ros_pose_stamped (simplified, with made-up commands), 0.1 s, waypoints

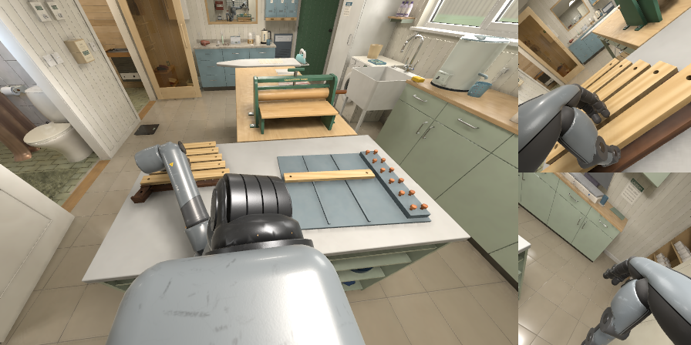R 586 -68 339, 0 0 -100, 100 0 0, 96, tips 17 -13 122, 29 106 123, 6 107 125, -18 107 121. L -191 639 66, 2 11 -99, 0 -99 -11, 48, tips 17 -14 123, 26 -79 125, 6 -79 124, -13 -41 66. Base. Head 83 45. Camera 60 81 587, 9 71 -70, 99 -12 0
right_pose: {position: {x: 0.5857, y: -0.0681, z: 0.3393}, orientation: {x: -0.707, y: -0.707, z: 0.000, w: 0.000}}
right_gripper: {position: 0.0960}
right_thumb: {thumb_x: 0.0168, thumb_y: -0.0127, thumb_z: 0.1219}
right_index: {index_x: 0.0291, index_y: 0.1060, index_z: 0.1235}
right_middle: {middle_x: 0.0056, middle_y: 0.1070, middle_z: 0.1246}
right_ring: {ring_x: -0.0180, ring_y: 0.1068, ring_z: 0.1211}
left_pose: {position: {x: -0.1909, y: 0.6388, z: 0.0665}, orientation: {x: -0.999, y: 0.003, z: -0.011, w: 0.053}}
left_gripper: {position: 0.0485}
left_thumb: {thumb_x: 0.0167, thumb_y: -0.0143, thumb_z: 0.1235}
left_index: {index_x: 0.0265, index_y: -0.0792, index_z: 0.1251}
left_middle: {middle_x: 0.0056, middle_y: -0.0793, middle_z: 0.1243}
left_ring: {ring_x: -0.0131, ring_y: -0.0405, ring_z: 0.0660}
base: {forward: 0.0000, left: 0.0000, turn_left: 0.000}
head: {pan: 1.451, tilt: 0.781}

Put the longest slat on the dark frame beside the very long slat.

right_pose: {position: {x: 0.5851, y: -0.0683, z: 0.3388}, orientation: {x: -0.707, y: -0.707, z: 0.000, w: 0.000}}
left_pose: {position: {x: -0.1863, y: 0.6381, z: 0.0785}, orientation: {x: -0.998, y: 0.003, z: -0.011, w: 0.054}}
left_gripper: {position: 0.0481}
left_thumb: {thumb_x: 0.0167, thumb_y: -0.0152, thumb_z: 0.1235}
left_index: {index_x: 0.0264, index_y: -0.0783, index_z: 0.1246}
left_middle: {middle_x: 0.0056, middle_y: -0.0791, middle_z: 0.1252}
left_ring: {ring_x: -0.0132, ring_y: -0.0406, ring_z: 0.0659}
